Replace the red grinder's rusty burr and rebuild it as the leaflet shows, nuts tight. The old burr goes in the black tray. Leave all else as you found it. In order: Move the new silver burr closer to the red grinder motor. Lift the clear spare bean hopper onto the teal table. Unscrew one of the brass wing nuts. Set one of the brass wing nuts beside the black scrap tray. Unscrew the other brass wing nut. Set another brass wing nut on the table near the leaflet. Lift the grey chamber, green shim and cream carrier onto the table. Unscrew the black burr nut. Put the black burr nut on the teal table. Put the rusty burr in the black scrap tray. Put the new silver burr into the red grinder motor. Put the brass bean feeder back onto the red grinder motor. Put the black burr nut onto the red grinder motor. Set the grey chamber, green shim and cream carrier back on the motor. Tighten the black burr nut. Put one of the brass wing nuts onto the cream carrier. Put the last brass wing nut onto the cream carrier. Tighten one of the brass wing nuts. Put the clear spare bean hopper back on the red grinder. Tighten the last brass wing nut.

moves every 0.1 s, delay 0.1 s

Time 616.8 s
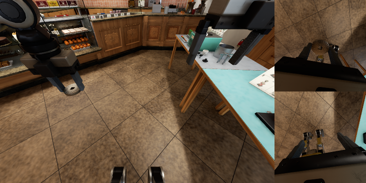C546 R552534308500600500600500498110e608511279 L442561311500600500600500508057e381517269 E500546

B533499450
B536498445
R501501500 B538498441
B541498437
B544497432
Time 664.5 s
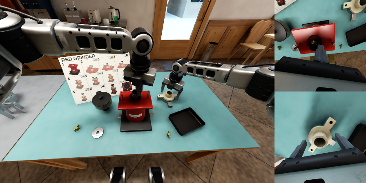C546 R556618354500600500573500431096e593543295 L504579322500600499594500467000e433518306 E500546

L483500515
L476501509e483497496
L477501502
L482501493
L487501483
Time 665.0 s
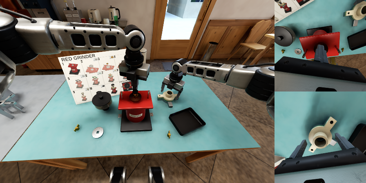C546 R556618354500600500573500431096e593543295 L498578328501600501594499467000e429517305 E500546

L492501477
L498501478
L507500482
L516500486
L522501492
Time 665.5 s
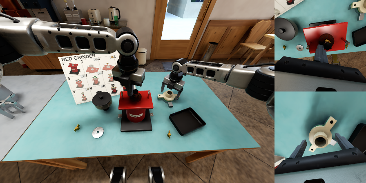C546 R556617354500600500573500431096e593543295 L494579319500600501594501467000e424517304 E500546

L521501498
L516500507
L511499514
L507491511
L504483504
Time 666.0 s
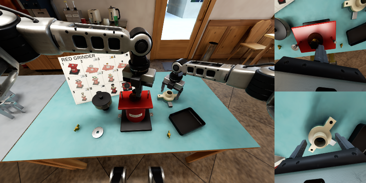C546 R556618354500600500573500431096e593543295 L503578320500600500594500467000e432517305 E500546

L492485504e494491497
L481493506e482493495
L484498505
hold
L500500500
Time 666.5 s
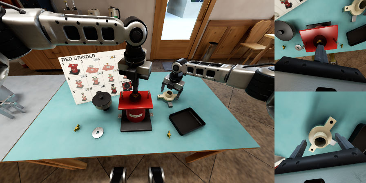C546 R556618354500600500573500431096e593543295 L499573322500600500594500467000e429514304 E500546

hold
L500500500500499500535
L500500500500494500500
L500500500500489500500
L500500500500487500500
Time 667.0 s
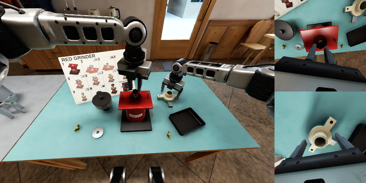C546 R556618354500600500573500431096e593543295 L499573322500600500595500470035e429514304 E500546

L500501500500487500500
L500506500500492500500
L500511500
L500513500
L500511500
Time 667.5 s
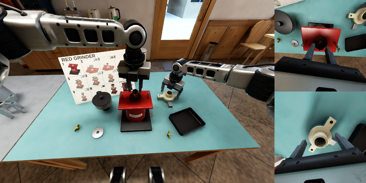C546 R556618354500600500573500431096e593543295 L499576322500600500599500487035e429515304 E500546

L500506500
L500502500
hold
hold
L500500500500500500465
hold
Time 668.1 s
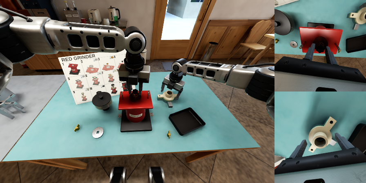C546 R556618354500600500573500431096e593543295 L499579322500600500599500487035e429517305 E500546

hold
hold
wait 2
L500500500500477500500
L500500500500454500500e502494499
L500500500500445500500
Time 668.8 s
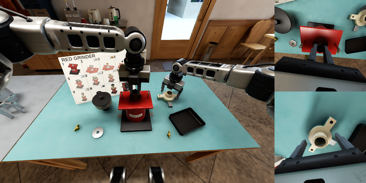C546 R556618354500600500573500431096e593543295 L499579322500600500600500500022e429516305 E500546

L500500500500449500500e501491498
L500498500500468500500
L500496500
L500497500500498500500
hold
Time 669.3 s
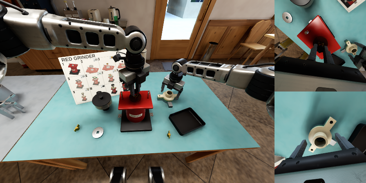C546 R556618354500600500573500431096e593543295 L499578322500600500577500564022e430513304 E500546

hold
R500487500500498500474 L500493500
R500473500500495500500 L497486500500501500500
R500459500500492500500e506479499 L484484500500503500500
R499452499500490500500e505474500 L469487500500505500500
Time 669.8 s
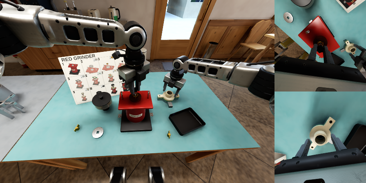C546 R556612354500600500575500434070e594540295 L498575322500600500577500564022e429511303 E500546

R496447498500489499500 L456492499500507500500e461498486
R492448495500488499500 L449497499499507500500e455501482
R484451491500486500500 L446499499499507500500e454504478
R477457487499485500500 L445501499500507501500e456507475
R469464482499485500500 L445500499500507501500e458507472
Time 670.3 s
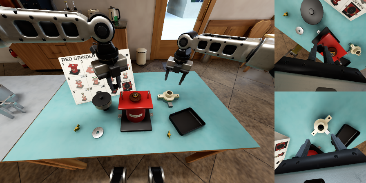C546 R552585352500600501588500452070e596526294 L475571322501600500584499555022e408511295 E500546

R462473478500486500500 L445500499500507500500e462508470
R457484476500487500500 L446500500500507500500
R455492474499488500500 L446500500500507501500
R454497473499489500500 L445500499500507501500
R454499473500489500500 L445501499500507501500
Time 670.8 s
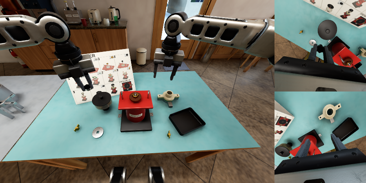C546 R531572340500600500597500476070e589520297 L445571323501600500590499543022e387517279 E500546

R454500474500489500500 L446504499500507501500
R455501474500489501500 L448510500499508500500e483510471
R456504474499489501500 L452520500500509500500
R460509477500490500500 L459531499500509501500
R474516485500494500500 L470542499500509501500
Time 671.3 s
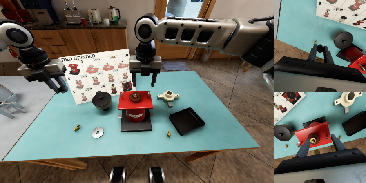C546 R506573326500600500600500497070e574520303 L416576323501600500596499529022e376524262 E500546

R489520494 L481549500500509500500
R498514499 L491552501501508500500
L497553501501508500500
R501501500 L499554500500508500500e503509510
L500553500500507500500e504507513
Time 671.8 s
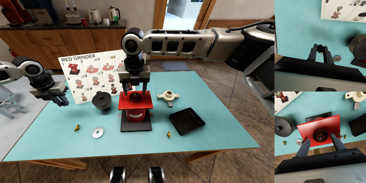C546 R499579322500600500600500503070e568523305 L407602323500600500599500513022e374531260 E500546

L501547500501506500500
L500539500501505500500
L500527500
L500515500
L500506500
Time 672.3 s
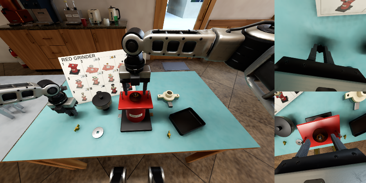C546 R499579322500600500600500503070e569523305 L407625323501600500600500503022e377536266 E500546

hold
hold
R500507500 L500501499500500500514
R500514500
R500516501 L500500500
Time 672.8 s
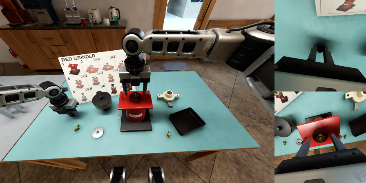C546 R499580322500600500600500502070e569524305 L407627323500600500600500503033e377536267 E500546

R500513500
R500508500
hold
hold
hold
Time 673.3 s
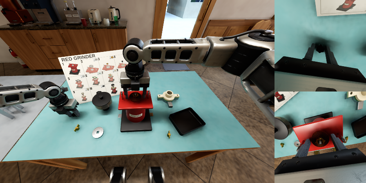C546 R499586323500600500600500503070e569527305 L407627322500600500600500503036e377536267 E500546

R500500500500500500460 L500486500500500500537
R500500500500500500460 L502472499
R500499499500500500460 L513470493500499500500
R500499500500500500490 L525477485499498500500
R500499500500500500490 L535488480500498500500
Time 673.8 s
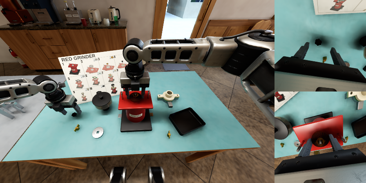C546 R499586322500600500600500502057e569527305 L410617320500600500600500504073e376534263 E500546

R500499500500500500490 L540496477500498500500
L541500475499498500500e504498511
Re499497500 L541500475500498500500
L542500476500497500500
L542501475
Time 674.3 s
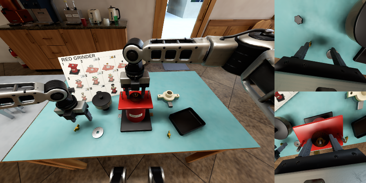C546 R499586322500600500600500503057e569527305 L432614307500600500600500508073e377533266 E500546

L539506477500498500500
L535511480500497500500
L523516486
L511517494500499499500
L503512498
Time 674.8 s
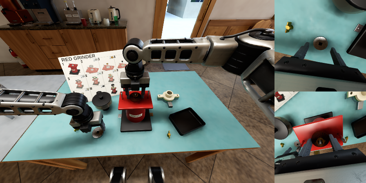C546 R499586322500600500600500503057e569526305 L449620297499600500599501512073e384537278 E500546

hold
hold
hold
R500490500 L499506501
R500480500 L499512501
R500475500 L499514500
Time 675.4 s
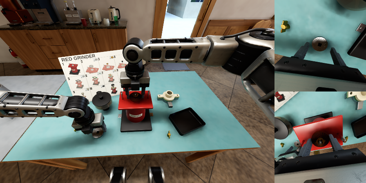C546 R499585322500600500600500503057e569526305 L449623297500600500599500512073e385539279 E500546

R502475499 L499512500
R513478498 L499507500
R528482496500501500500e527489492
R541489495e540493488 L500500500e501497502
R550496493500501500500e548499483
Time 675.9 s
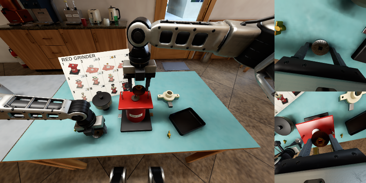C546 R505572322500600500600500502057e575520303 L449628297500600500599500512073e386541279 E500546

R554500492e549503479
R554500492499501499500e548503475
R553500493499502499500
R554500493
R554502492500501500500
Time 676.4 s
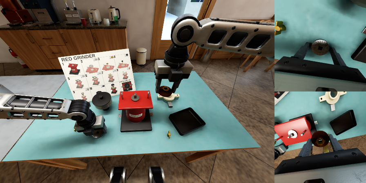C546 R533572317500600500600500500057e600521290 L449628297500600500599500512073e386541279 E500546

R553506492500501500500
R550514493500502499500
R546523494
R539533495500501500500
R531541496500502500500e514511475
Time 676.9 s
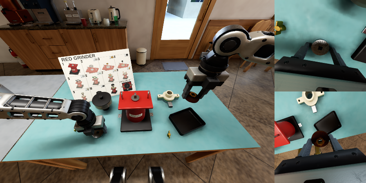C546 R561578313500600500600500497057e619527270 L449628297500600500599500512073e386541279 E500546

R520548497
R511550499500501500500
R505552500500501500500
R501550500500502500500
R499540500
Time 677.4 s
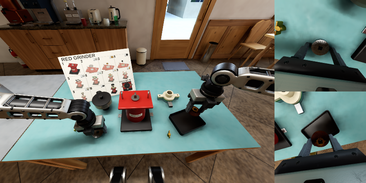C546 R571604311500600500600500495057e623534263 L449627297500600500599500512073e386540279 E500546

R499528500
R499514500
R500504500
hold
hold
